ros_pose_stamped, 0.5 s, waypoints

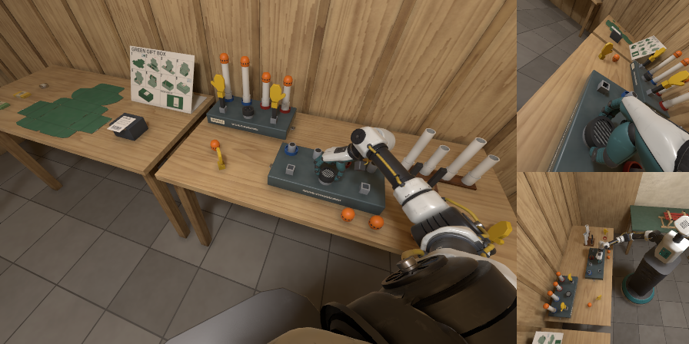R 445 -502 98, -1 -1 -100, 83 56 -1, 52, tips 14 13 124, 24 80 125, 6 81 126, -10 40 61, -21 40 55. Base. Head -25 48. Camera 65 -39 721, 60 -28 -75, -42 -91 0
pose: {position: {x: 0.4445, y: -0.5017, z: 0.0981}, orientation: {x: -0.470, y: -0.883, z: 0.006, w: 0.001}}
gripper: {position: 0.0523}
thumb: {thumb_x: 0.0141, thumb_y: 0.0130, thumb_z: 0.1243}
index: {index_x: 0.0237, index_y: 0.0799, index_z: 0.1251}
middle: {middle_x: 0.0059, middle_y: 0.0808, middle_z: 0.1256}
ring: {ring_x: -0.0099, ring_y: 0.0403, ring_z: 0.0609}
little: {little_x: -0.0208, little_y: 0.0398, little_z: 0.0548}
base: {forward: 0.0000, left: 0.0000, turn_left: 0.000}
head: {pan: -0.435, tilt: 0.839}

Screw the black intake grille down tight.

pose: {position: {x: 0.4442, y: -0.5016, z: 0.0982}, orientation: {x: -0.772, y: -0.636, z: 0.000, w: 0.002}}
gripper: {position: 0.0373}
thumb: {thumb_x: 0.0162, thumb_y: 0.0304, thumb_z: 0.1223}
index: {index_x: 0.0227, index_y: 0.0690, index_z: 0.1240}
middle: {middle_x: 0.0056, middle_y: 0.0677, middle_z: 0.1233}
ring: {ring_x: -0.0098, ring_y: 0.0419, ring_z: 0.0564}
little: {little_x: -0.0213, little_y: 0.0408, little_z: 0.0511}
